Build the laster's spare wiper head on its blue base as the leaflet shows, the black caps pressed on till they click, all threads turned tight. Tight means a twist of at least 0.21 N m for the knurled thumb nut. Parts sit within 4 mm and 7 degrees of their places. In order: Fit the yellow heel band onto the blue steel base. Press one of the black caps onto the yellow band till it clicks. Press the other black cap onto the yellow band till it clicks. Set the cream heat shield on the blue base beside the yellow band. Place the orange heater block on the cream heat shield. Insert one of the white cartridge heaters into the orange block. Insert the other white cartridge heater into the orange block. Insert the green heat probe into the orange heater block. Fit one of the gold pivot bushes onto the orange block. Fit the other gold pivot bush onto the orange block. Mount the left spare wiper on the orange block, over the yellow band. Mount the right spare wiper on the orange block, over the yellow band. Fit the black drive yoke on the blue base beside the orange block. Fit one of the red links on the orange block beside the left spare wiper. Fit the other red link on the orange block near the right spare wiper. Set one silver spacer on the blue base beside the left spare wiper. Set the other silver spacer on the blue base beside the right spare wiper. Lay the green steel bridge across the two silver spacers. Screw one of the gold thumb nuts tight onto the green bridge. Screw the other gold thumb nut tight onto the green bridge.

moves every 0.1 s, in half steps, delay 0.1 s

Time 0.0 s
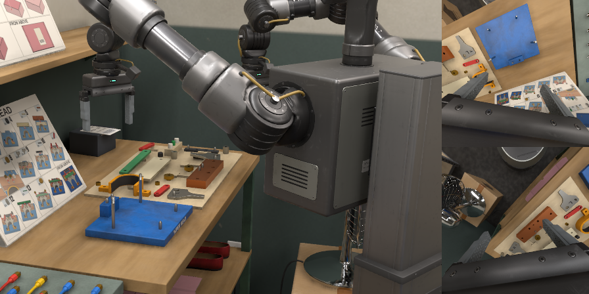C517 R526614725500600500426500433110e586532721 L435607649500600500425500433110e447526588

hold
R500496500 L500496500
R500488500e500488500 L500486500e500488500
R500474500e500474500 L500474500e500474500
R501460498e500460500 L500460500e500460500
R501450498e501454498 L501450498e501454498
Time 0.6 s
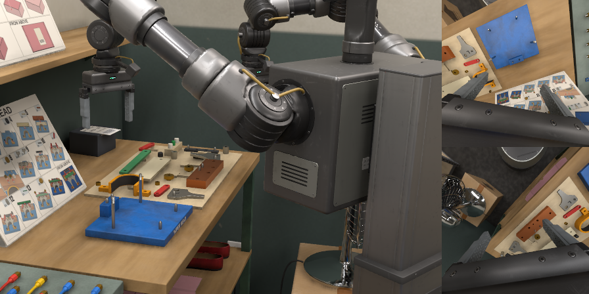C517 R525612725500600500425500433110e586530721 L435605649500600500426500433110e448524588

R501444498e501450498 L501444498e503450499
R500448500e501452498 L500448500e503452499
R500452500e500454500 L500452500e502454501
R500456500e500456500 L500456500e500456500
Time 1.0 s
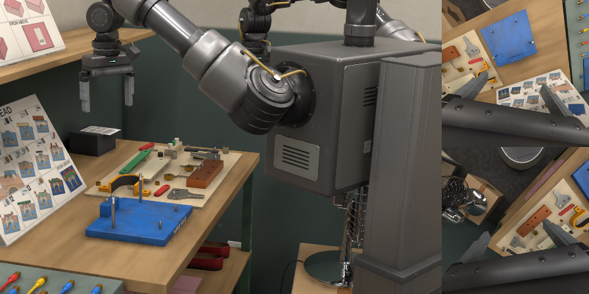C517 R526601725500600500425500433110e586521721 L435594649500600500426500433110e448514588

R500454500e500454500 L500454500e500454500
R500454500e500454500 L500454500e500454500
R500454500e500454500 L501454498e500454500
R500458500e500456500 L501458498e500456500
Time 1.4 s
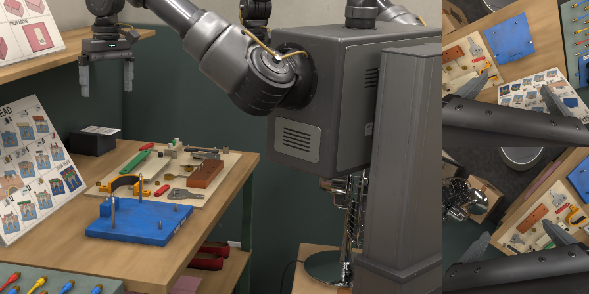C517 R525592725500600500425500433110e586512721 L435585649500600500426500433110e448505588

R500458500e500456500 L500458500e500458500
R500458500e500458500 L500458500e499458502
R501456498e500458500 L502458501e499458502
R501458498e502458501 L500458500e500456500
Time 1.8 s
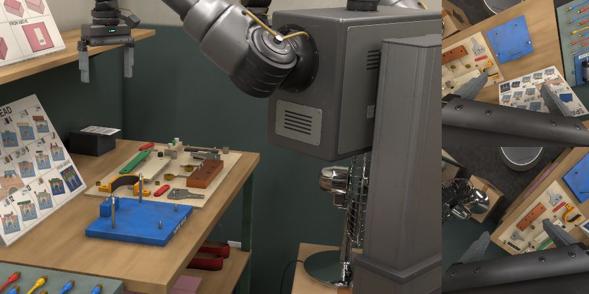C517 R525584725500600500426500433110e586503721 L435577649500600500426500433110e448496588

R501458498e500458500 L500456500e500458500
R500458500e500458500 L500456500e500458500
R500464500e499460502 L500464500e497462501
R500478500e500470504 L500478500e494470501
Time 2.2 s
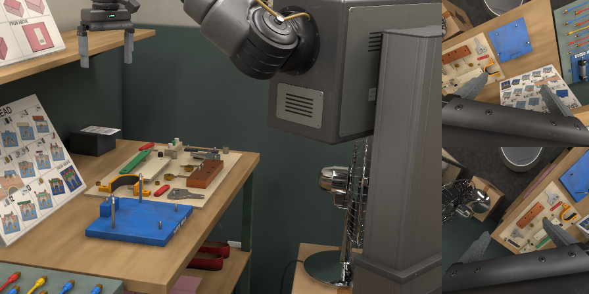C517 R526575725500600500425500433110e586494721 L435568649500600500426500433110e448488588

hold
hold
hold
hold
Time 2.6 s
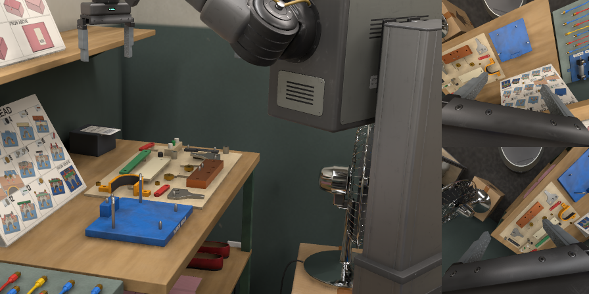C517 R526573725500600500426500433110e586491721 L435566649500600500425500433110e447484588

L501498498
hold
B500500496
B500500487
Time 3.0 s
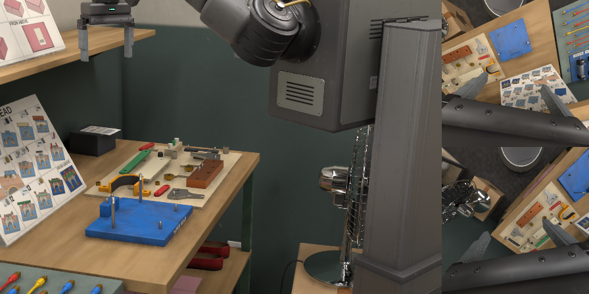C517 R526573725500600500425500433110e586491721 L435566649500600500425500433110e447484588

B500500475
R505500503 L504498505 B500500463
B500500452
R507498504 B500500442
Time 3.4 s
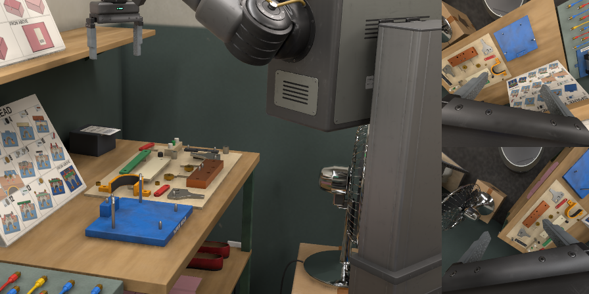C517 R537573729500600500420500440110e595491721 L440566661500600500420500440110e448484597

B500500434
L502500501 B500500429
R501500498 L502500501 B500500424
B500500421
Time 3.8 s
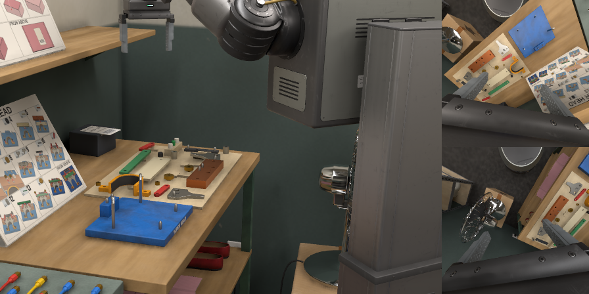C517 R566572735500600500410500456110e620491716 L458566687500600500410500456110e452484622

R503500499 B500500420
B500500422
B500500425
B500500430
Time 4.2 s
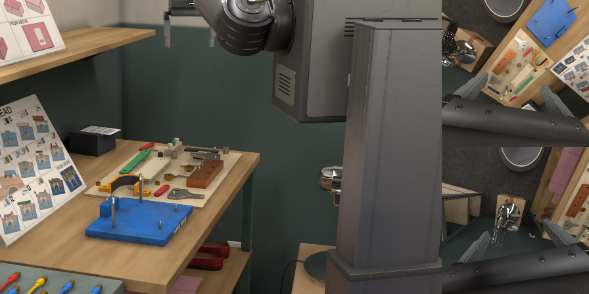C517 R601573734500600500402500479110e649491703 L485566713500600500402500479110e464484651

B500500437
B500500445
L497500498 B500500455
R496500500 B500500466
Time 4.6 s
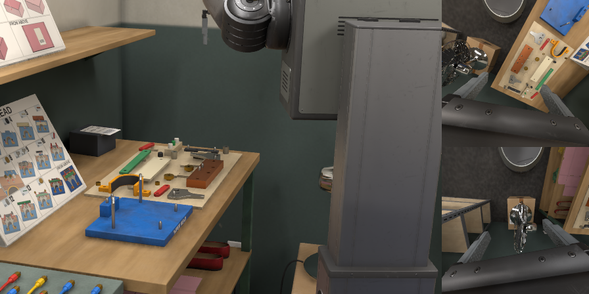C517 R627573728500600500400500496110e669491688 L509566728500600500400500496110e478484672

B500500478
L494498498 B500500489
R494498501 L492500497 B505500497
R496498500 B515500501
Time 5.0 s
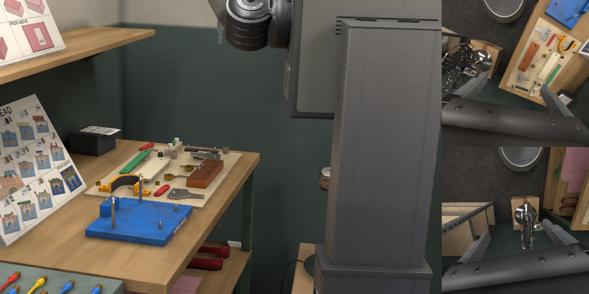C517 R635573725500600500400500502110e676491681 L517565732500600500400500502110e484484679

B528500501
B540500501
B549500501
B556500501
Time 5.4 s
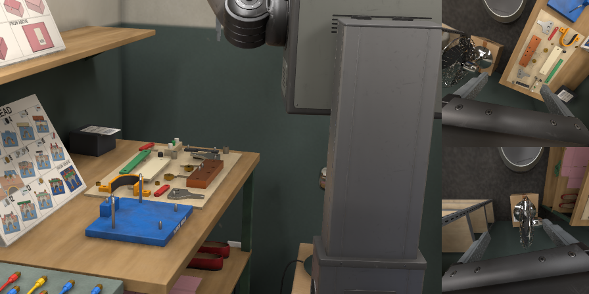C517 R634572738500600500400500502110e676491692 L516565744500600500400500502110e484484690

L501500503 B560500501
B560500501
B556500501
B550500501
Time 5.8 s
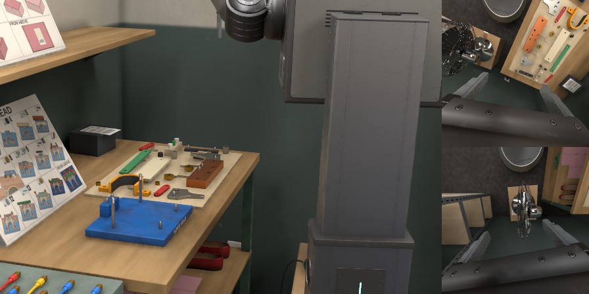C517 R635573764500600500400500502110e677491717 L516566770500600500400500502110e484484714

B542500501
B531500500
B517500500
B505500501
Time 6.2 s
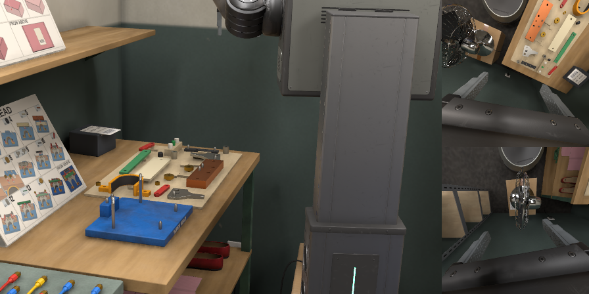C517 R635573781500600499400500502110e677491735 L517566787500600499400500502110e484484732

B500500505
B499500511
B500500518
B500500525
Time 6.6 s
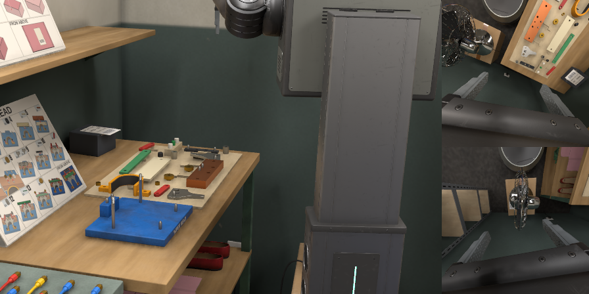C517 R632572780500600500400500500110e675491738 L514565784500600500400500500110e483484732

R495504508 L496504507 B500500531
B500500537
B500500542
B500500547
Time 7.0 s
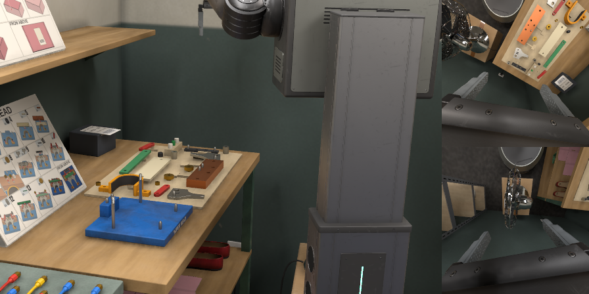C517 R618573786500600500401500490110e666491746 L500566778500600499401500490110e475484723

L499500497 B500500553
R499500502 B500500558
L497502501 B500500562
B500500567
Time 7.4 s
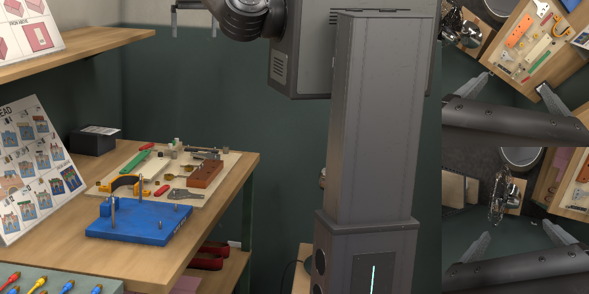C517 R594573790500600500403500474110e649491757 L479566762500600500403500474110e464484706

B500500571
B500500576
R499498497 B500500579
B500500580
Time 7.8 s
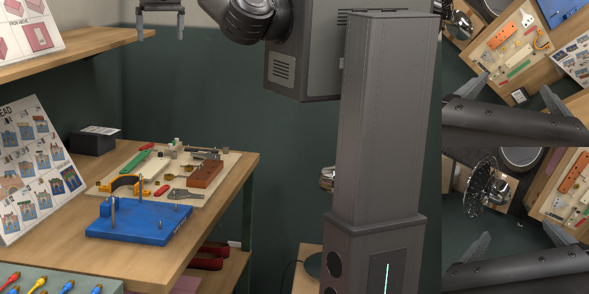C517 R563573789500600500411500454110e624491769 L456565738500600500411500454110e453484679

L500500500 B500500584
B500500584
B500500585
B500500586
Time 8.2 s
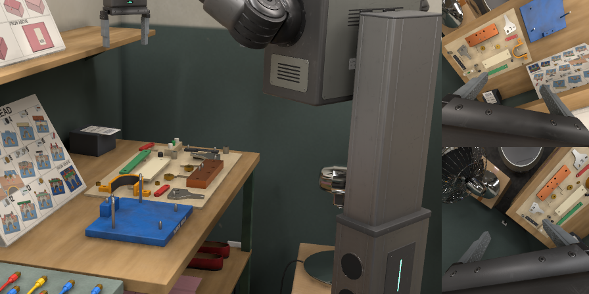C517 R527573780500600500425500434110e592491775 L436566704500600500425500434110e448484647

B500500588
B500500588
B500500588
B500500586
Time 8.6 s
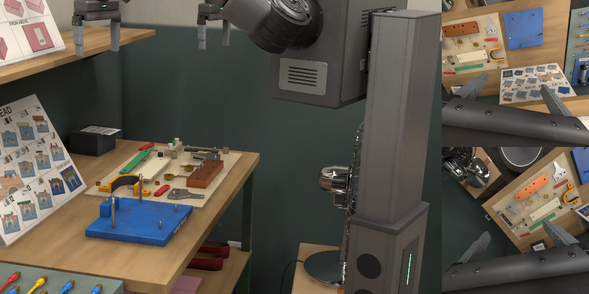C517 R493573761500600500445500417110e557491773 L425566664500600500445500417110e451484613

B500500584
B500500582
B500500579
B500500578
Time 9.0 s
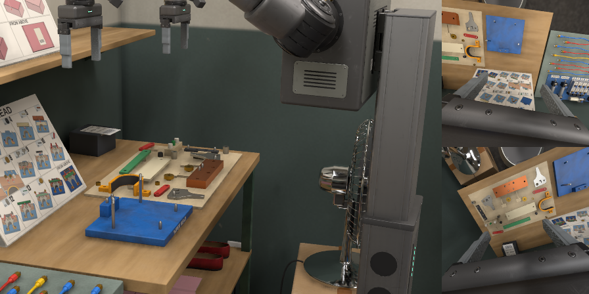C517 R467573736500600500467500406110e525491763 L424566625500600500467500406110e463484581

B500500575
B500500570
B500500565
B500500562
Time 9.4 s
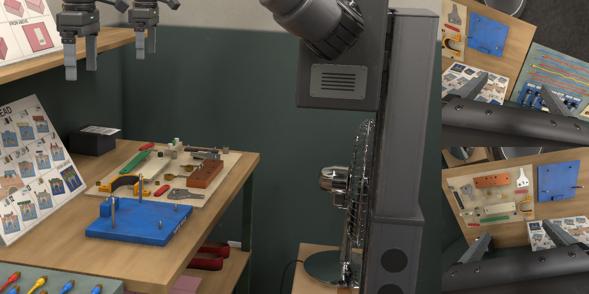C517 R449573709500600500488500401110e500491748 L432566591500600500488500401110e479484557

L501498503 B500500556
B500500552
B500500547
R501500503 L501500503 B500500541
